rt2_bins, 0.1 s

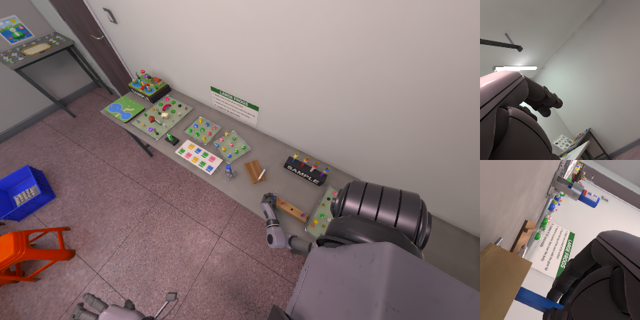R 191 -384 93, 1 -99 -17, 100 0 7, 6, tips 16 35 125, 21 55 125, 5 57 124, -12 43 56, -28 40 51. L 443 257 384, 75 26 -61, -59 -17 -79, 96, tips 15 12 123, 26 -105 124, 5 -106 125, -16 -106 122, -40 -102 103. Base. Camera 197 -56 983, 28 -42 -87, -83 -55 0

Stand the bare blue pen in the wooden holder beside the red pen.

0 128 128 125 128 128 128 255 128 128 128 128 128 128 128 128 128 128 128 128 128 128 128 128 128 128 128 128 128 0 128 128 128 128 128 128 128 128 128 128 128 128 128 128 128 128 128 128
